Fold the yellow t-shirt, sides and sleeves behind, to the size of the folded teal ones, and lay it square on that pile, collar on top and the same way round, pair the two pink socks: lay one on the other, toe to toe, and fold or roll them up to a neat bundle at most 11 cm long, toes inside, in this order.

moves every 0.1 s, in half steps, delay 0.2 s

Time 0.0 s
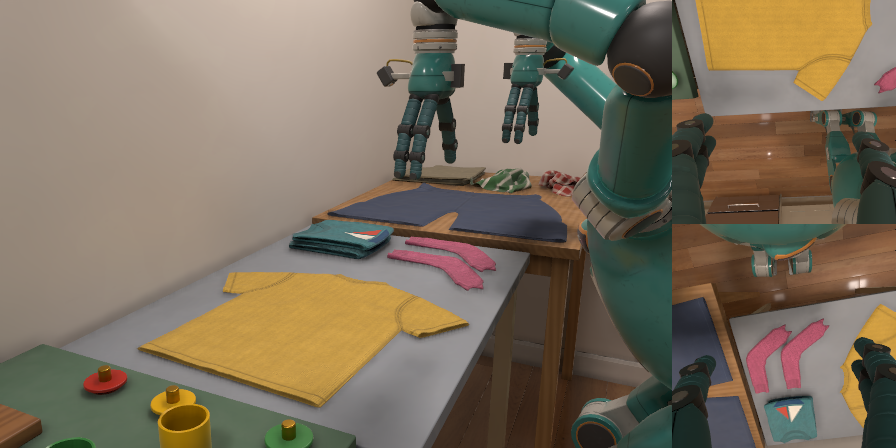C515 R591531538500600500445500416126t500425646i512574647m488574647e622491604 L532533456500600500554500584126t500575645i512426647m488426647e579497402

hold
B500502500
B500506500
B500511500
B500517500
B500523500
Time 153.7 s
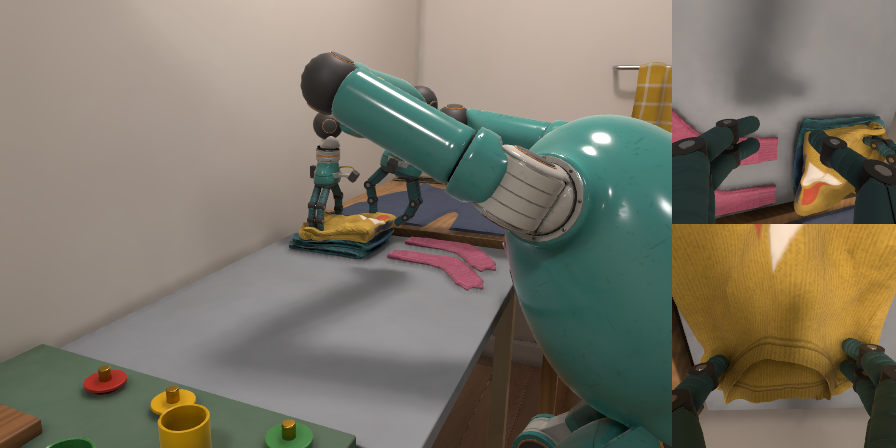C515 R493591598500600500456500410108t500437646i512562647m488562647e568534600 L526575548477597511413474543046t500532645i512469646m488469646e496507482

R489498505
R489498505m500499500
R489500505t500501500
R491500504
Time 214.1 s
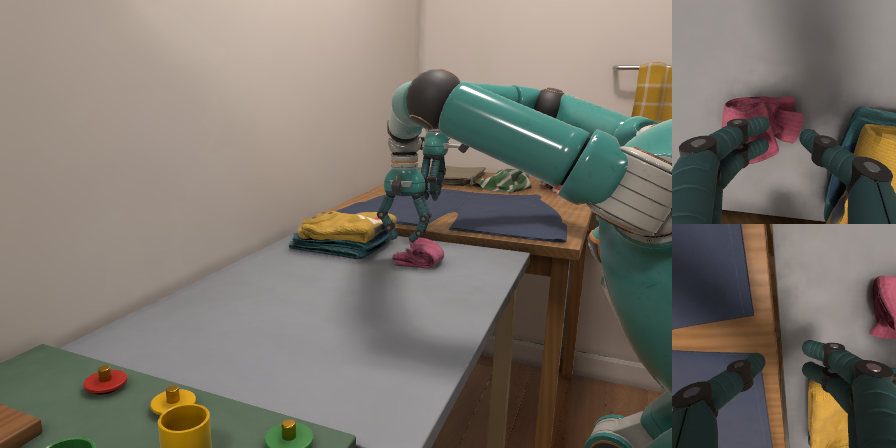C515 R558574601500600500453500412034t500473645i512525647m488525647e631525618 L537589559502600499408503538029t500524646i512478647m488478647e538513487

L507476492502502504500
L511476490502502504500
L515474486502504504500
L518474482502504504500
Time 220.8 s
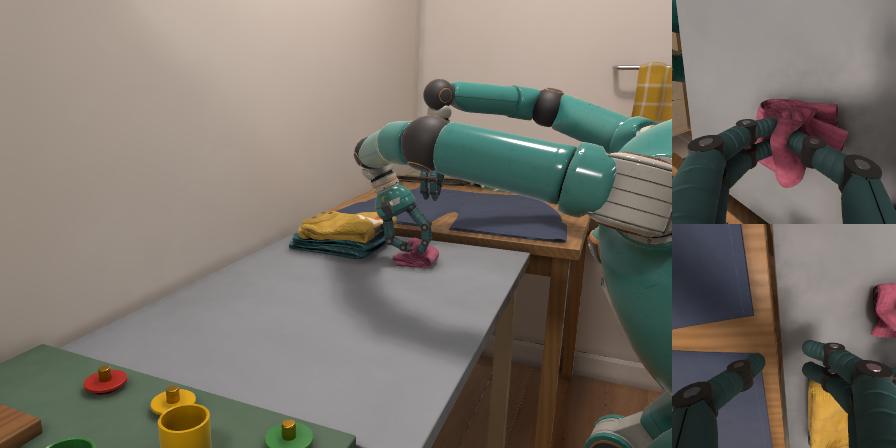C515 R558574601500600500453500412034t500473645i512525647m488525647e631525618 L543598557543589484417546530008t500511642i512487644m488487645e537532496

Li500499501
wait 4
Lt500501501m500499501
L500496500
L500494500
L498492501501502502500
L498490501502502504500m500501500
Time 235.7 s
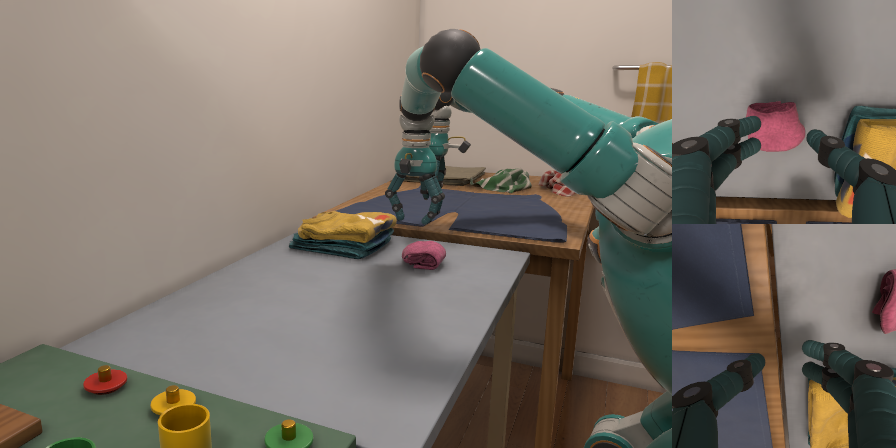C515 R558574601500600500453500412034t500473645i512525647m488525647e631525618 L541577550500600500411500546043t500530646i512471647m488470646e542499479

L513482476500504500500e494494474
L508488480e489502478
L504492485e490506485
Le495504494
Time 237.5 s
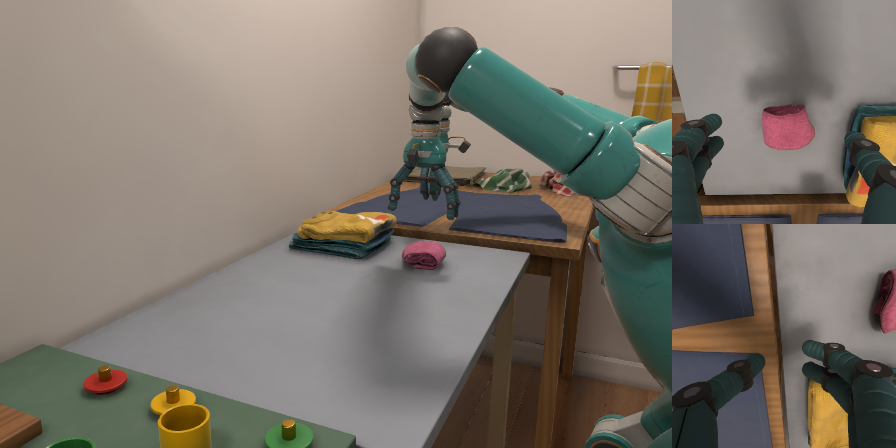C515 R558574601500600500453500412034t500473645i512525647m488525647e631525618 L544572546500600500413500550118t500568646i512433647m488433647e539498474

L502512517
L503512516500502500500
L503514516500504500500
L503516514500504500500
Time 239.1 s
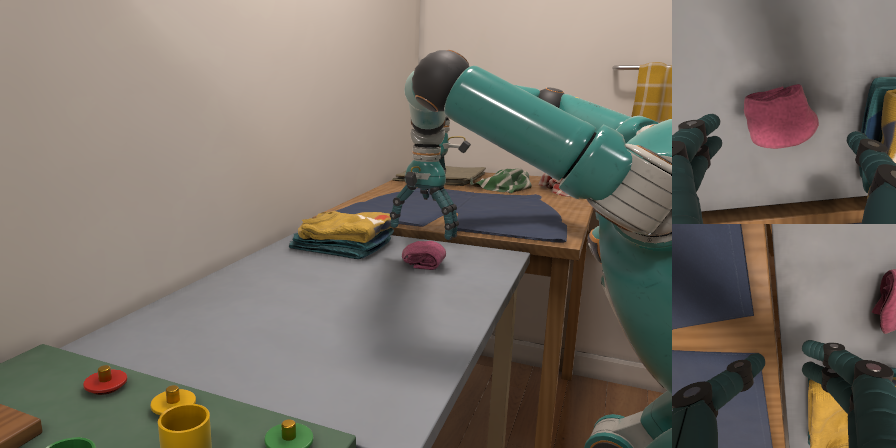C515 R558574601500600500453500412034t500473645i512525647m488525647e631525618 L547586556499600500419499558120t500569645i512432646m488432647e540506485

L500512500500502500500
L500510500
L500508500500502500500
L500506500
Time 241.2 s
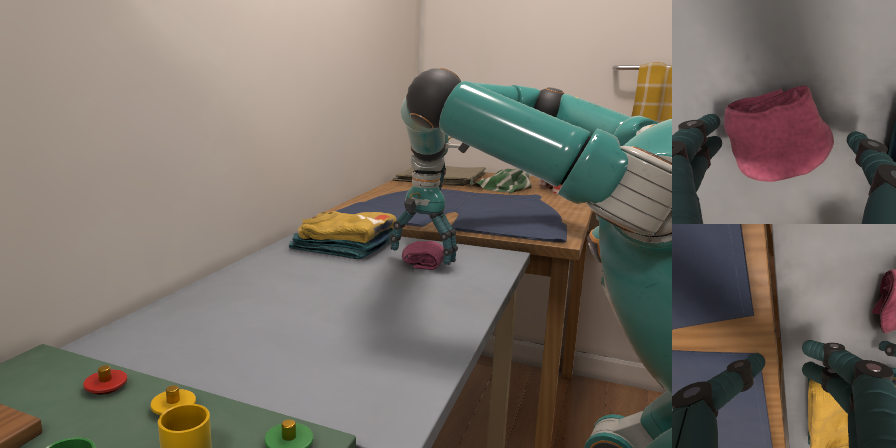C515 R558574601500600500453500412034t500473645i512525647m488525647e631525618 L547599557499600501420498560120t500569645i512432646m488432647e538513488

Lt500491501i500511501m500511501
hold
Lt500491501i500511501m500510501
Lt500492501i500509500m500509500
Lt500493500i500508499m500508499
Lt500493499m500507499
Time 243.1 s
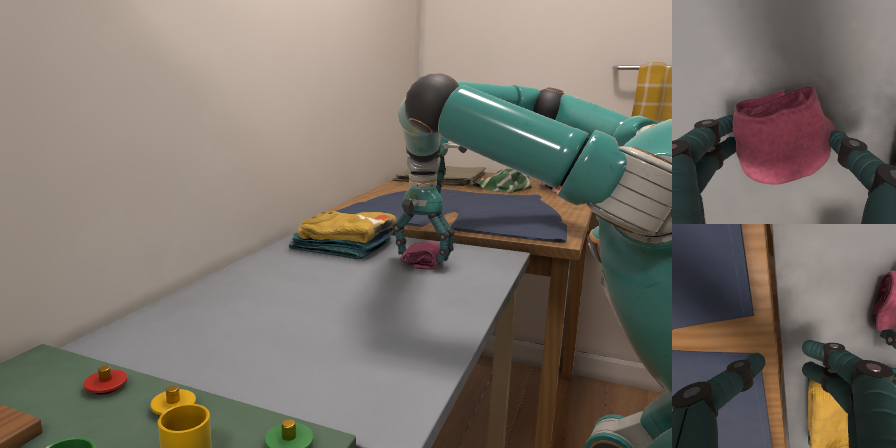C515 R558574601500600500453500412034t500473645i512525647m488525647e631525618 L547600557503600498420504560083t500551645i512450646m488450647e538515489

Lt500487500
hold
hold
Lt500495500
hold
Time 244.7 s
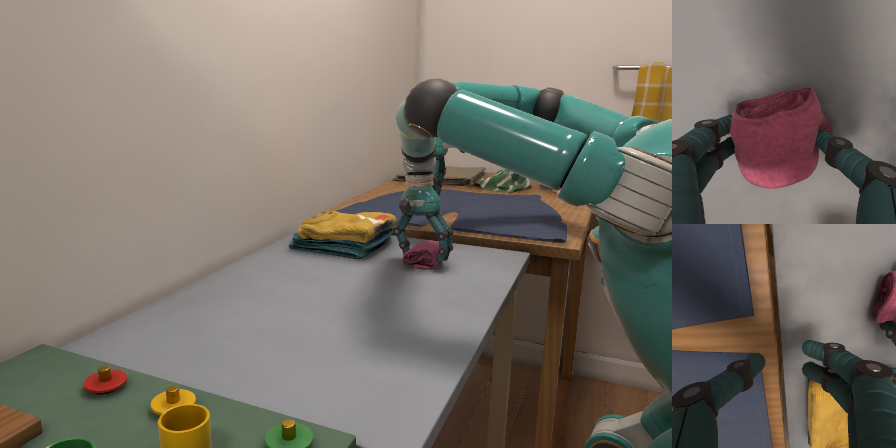C515 R558574601500600500453500412034t500473645i512525647m488525647e631525618 L547600557507600494420509560070t500538645i512450646m488450647e538517490

hold
hold
Lt500488500
hold
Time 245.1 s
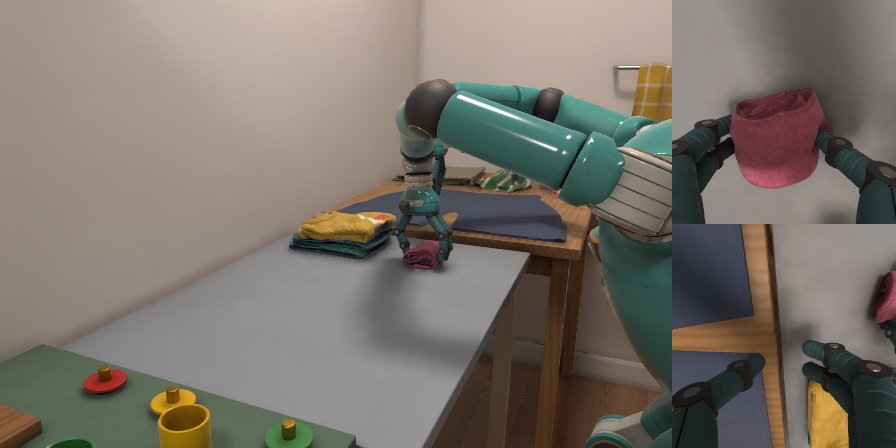C515 R558574601500600500453500412034t500473645i512525647m488525647e631525618 L547600557507600494420509560070t500538645i512450646m488450647e538517490

hold
hold
hold
hold
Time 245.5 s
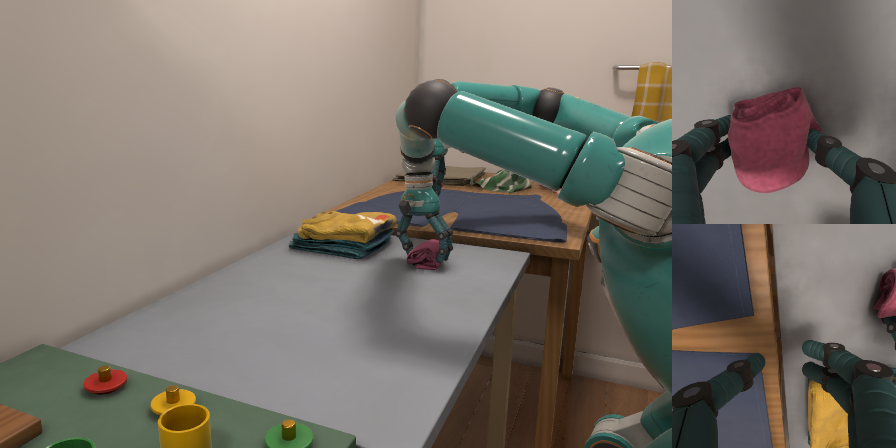C515 R558574601500600500453500412034t500473645i512525647m488525647e631525618 L547600557507600494420509560059t500526646i512450646m488450647e538517490

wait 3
L500498500504500503500
L502496499506500508500
L502494499507500510500e505478491
L502496499506500508500
L500498500504500505500
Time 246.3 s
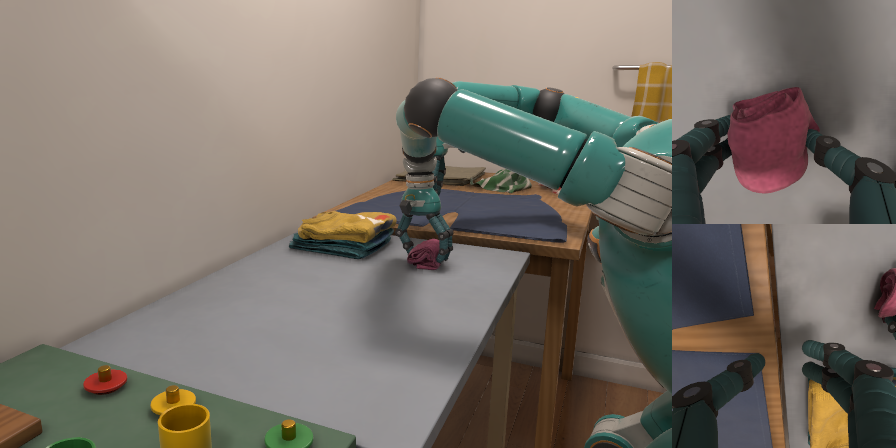C515 R558574601500600500453500412034t500473645i512525647m488525647e631525618 L547600557505600496420506560059t500526646i512450646m488450647e537516489

hold
hold
hold
Lt500521500i500491500m500491500
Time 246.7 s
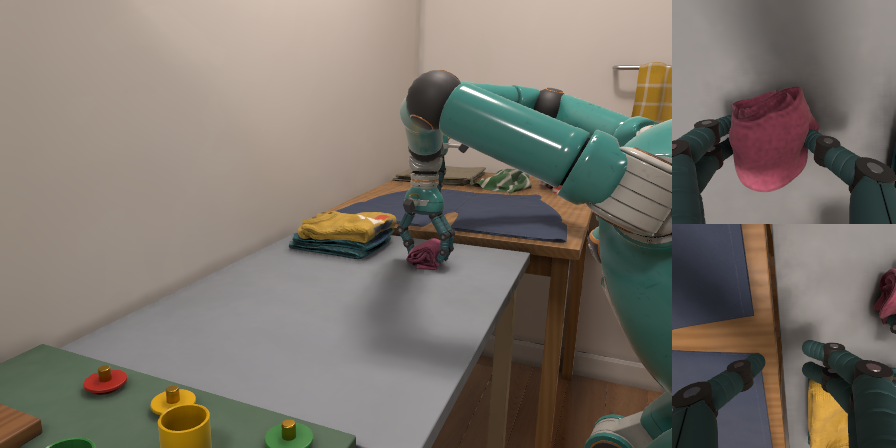C515 R558574601500600500453500412034t500473645i512525647m488525647e631525618 L547599557501600500420501560059t500526646i512450646m488450647e538514488

Lt500527500
Lt500527499i500491500m500491500
Lt500518499i500493500m500492500
Lt500512500i500494501m500493501
Lt500508500i500494500m500494500
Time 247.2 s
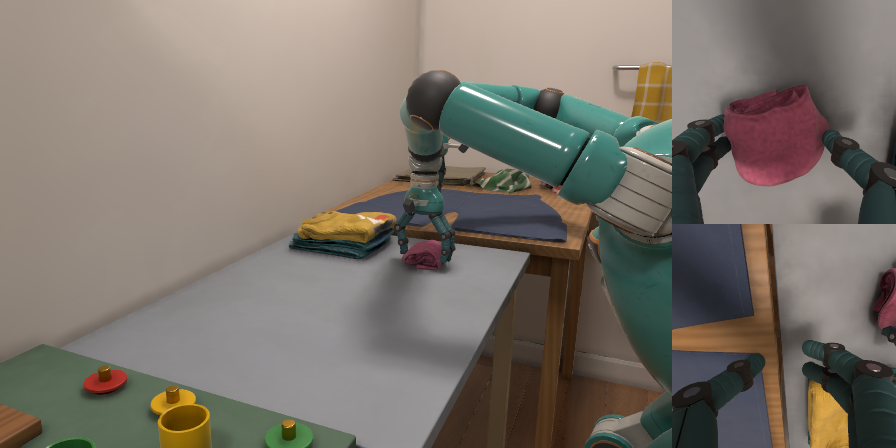C515 R558574601500600500453500412034t500473645i512525647m488525647e631525618 L547599557501600500420501560090t500549646i512442647m488442647e538514488

Lt500507500i500494500m500493500
Lt500504500i500495500
hold
Li500498500
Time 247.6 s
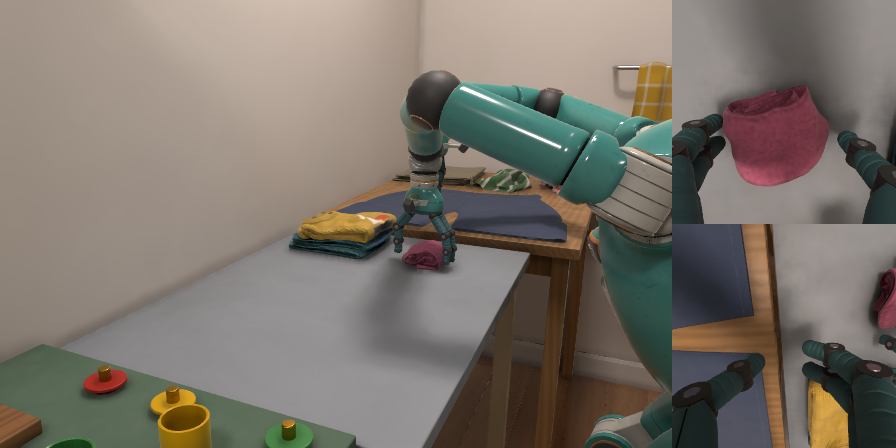C515 R558574601500600500453500412034t500473645i512525647m488525647e631525618 L547599557501600500420501560110t500561646i512435647m488434647e538514488

hold
hold
L500494500
L500488500
L500478500501500502500
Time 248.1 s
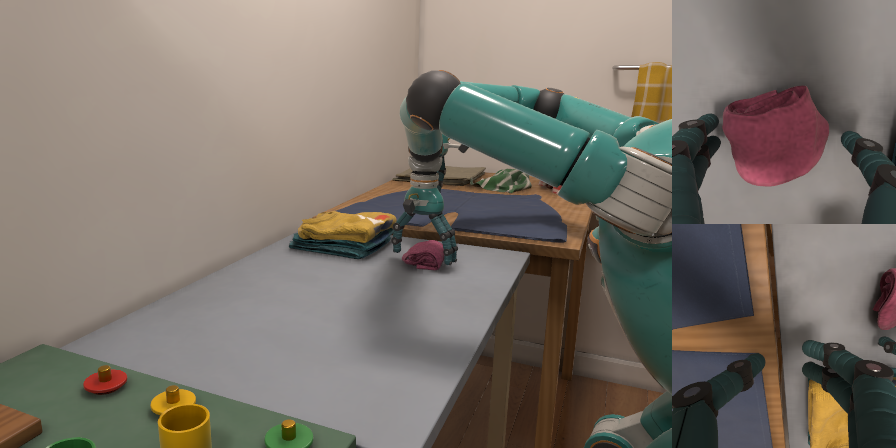C515 R558574601500600500453500412034t500473645i512525647m488525647e631525618 L547599557501600500420501560116t500564646i512431647m488430647e538514488

L500472500
L502470499501500502500
L501470497
L501468497501500502500
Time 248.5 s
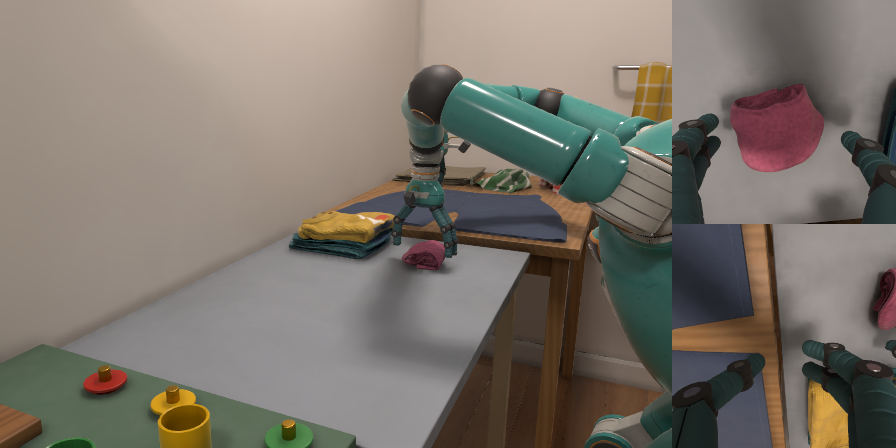C515 R558574601500600500453500412034t500473645i512525647m488525647e631525618 L547595557500600500420500560116t500564646i512431647m488430647e538511487

L501468497
L502470495
L504472494499500503500
L502478495
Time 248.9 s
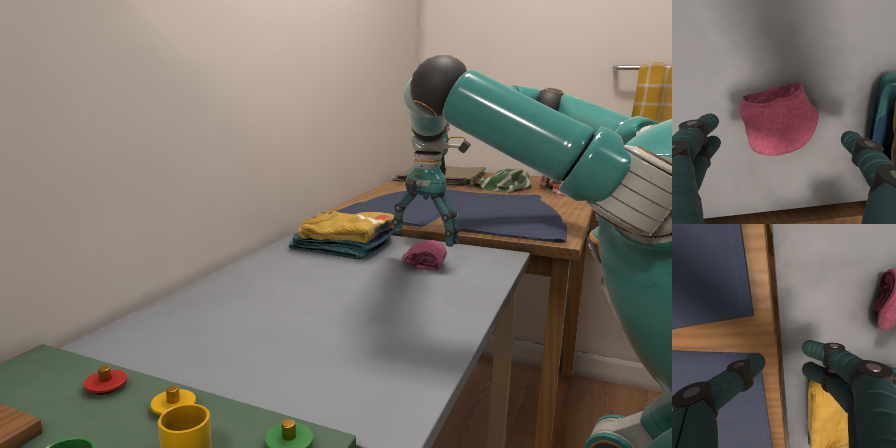C515 R558574601500600500453500412034t500473645i512525647m488525647e631525618 L547588556499600501420499560116t500564646i512431647m488430647e539508485

L501486497
L501494497
hold
hold
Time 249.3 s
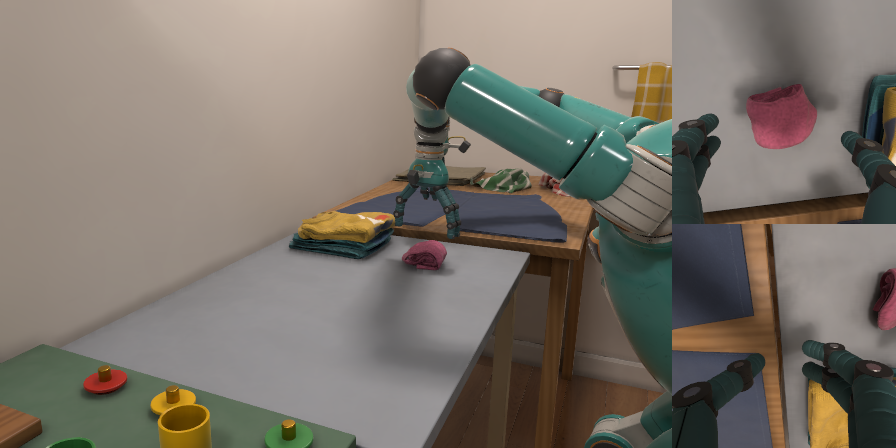C515 R558574601500600500453500412034t500473645i512525647m488525647e631525618 L548584555498600501420498560116t500564646i512431647m488430647e540505484

hold
R503496501t500492500i500509500m500509500 L498494496
R504494500t500483500i500517500m500517500 L496488491500502500500
R506488499t500476500i500524500m500525500 L495480485500506500500e501484484
R508486498t500479500i500521500m500522500 L492476479500506500500
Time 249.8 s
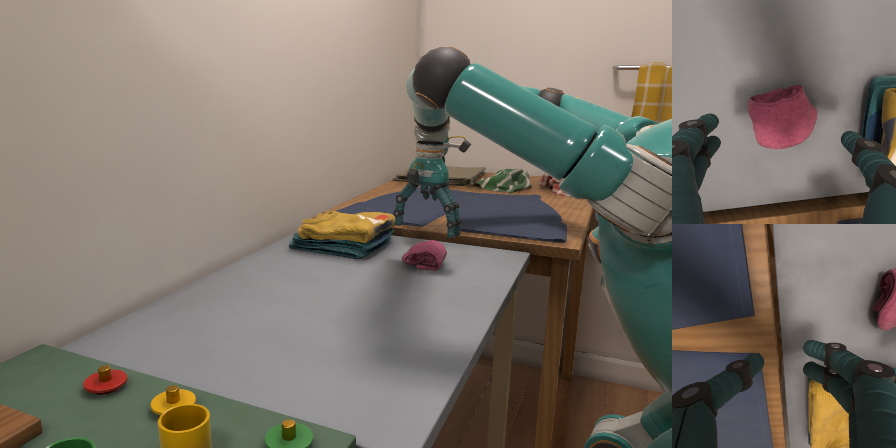C515 R559574601500600500453500412041t500470645i512529647m488528647e632525618 L547583555498600500420498560116t500564646i512431647m488430647e540505483

R511482499 L490472471499508498500
R515480499 L487470464499510498500
R520476499 L485468456499510498500
R521476498 L484468450500512500500
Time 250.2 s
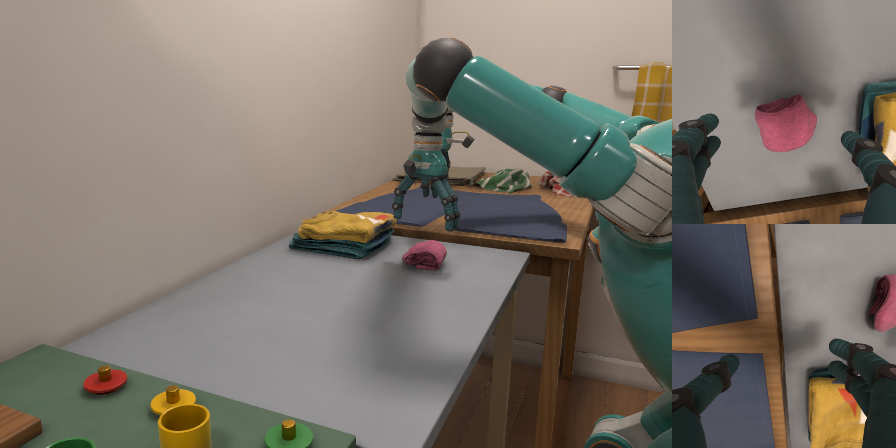C515 R561570600500600500453500412087t500447646i512551647m488552647e633524618 L545578550498600501424498565116t500564646i512431647m488430647e539502478

R524476499 L482468446500512500500
R527480500i500501500 L482472444499512498500
R527482500 L483476444499512498500
R527484500 L482480442499512498500
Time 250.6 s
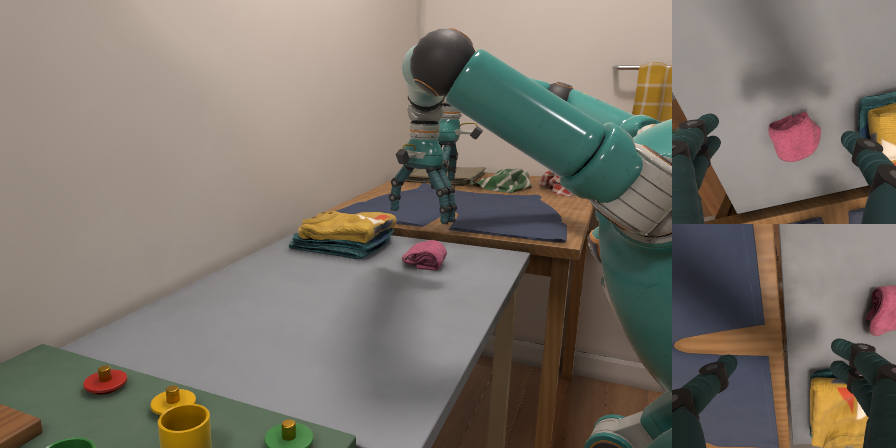C515 R566565600500600501453500412089t500446645i512552647m488553647e637522619 L542571539498600501429498571116t500564646i512431647m488430647e537499467

R529484499 L482480442499512498500e486514440
R531486500 L481482443497512499500
R531486500 L480486441497512499500
R530488503 L482486440500512500500
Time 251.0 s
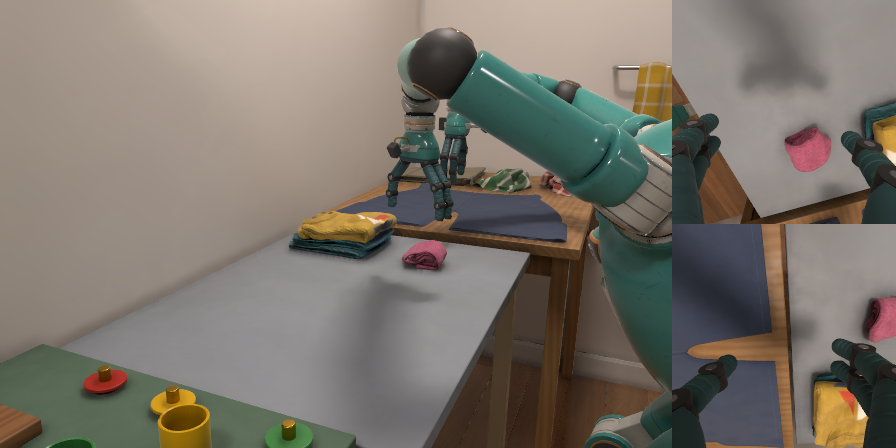C515 R572562600499600501453500412089t500446645i512553647m488553647e642521621 L538566526500600501436499577116t500564646i512431647m488430647e534500453

R531490500 L483488439500512500500
R531490500 L482488440499512498500e496520442
R530492501 L482490444499510498500e495524449
R528494502 L483492448497510499500
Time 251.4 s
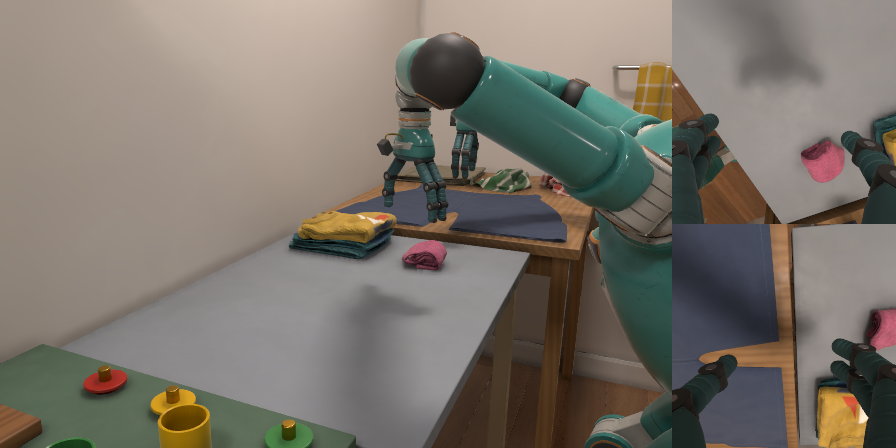C515 R578559600499600501453500412089t500446645i512553647m488553647e648520622 L534563514499600501444499583116t500564646i512431647m488430647e533502440

R523496502 L488494457497508499500
R518496500 L490496467500506500500
R513498500 L492498475500504500500
R509498500 L495498480500504500500
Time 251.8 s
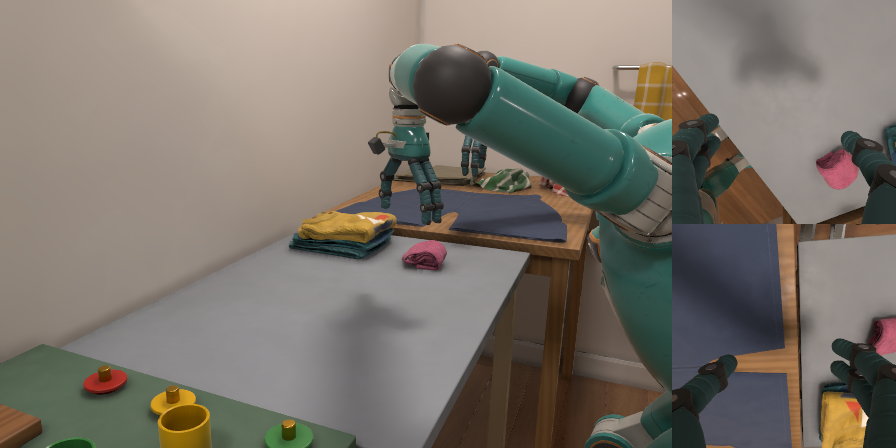C515 R584558601499600501453500412089t500446645i512553647m488553647e653519623 L530562504500600500449500586116t500564646i512431647m488430647e533506430

hold
R503500501 L499500498
hold
R500500500
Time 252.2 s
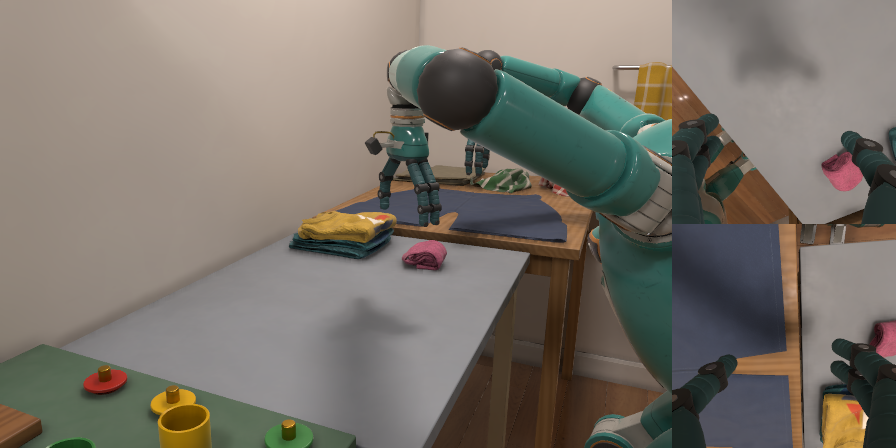C515 R586558601500600501453500412089t500446645i512553647m488553647e655519623 L529561500500600501451499587116t500564646i512431647m488430647e533507426

hold
hold
hold
hold
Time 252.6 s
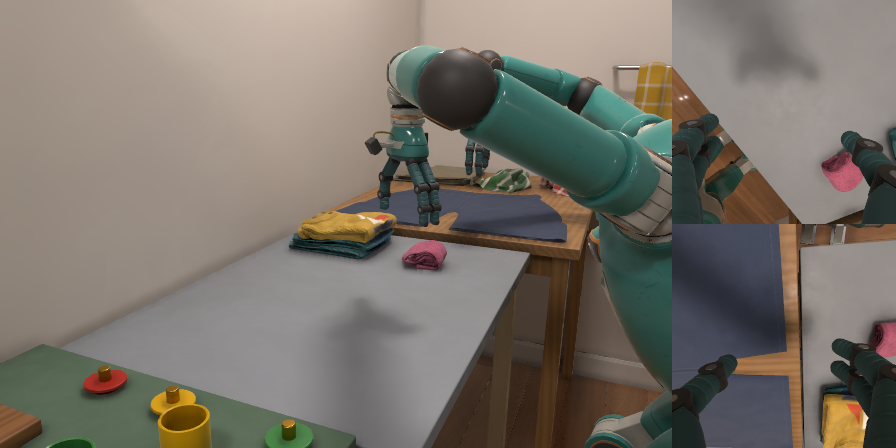C515 R586558601500600501453501412089t500446645i512553647m488553647e655519623 L529561500500600500451500587116t500564646i512431647m488430647e533507426

hold
hold
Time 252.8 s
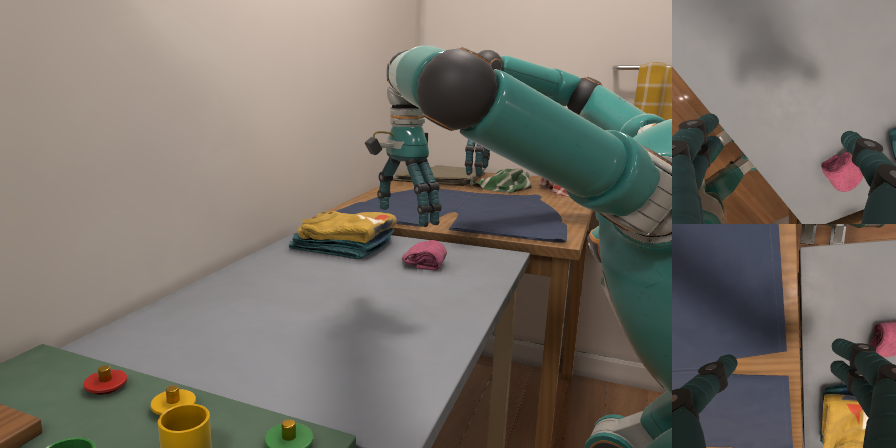C515 R586558601500600501453501412089t500446645i512553647m488553647e655519623 L529561500500600500451500587116t500564646i512431647m488430647e533507426

hold
hold
hold
hold
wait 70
done
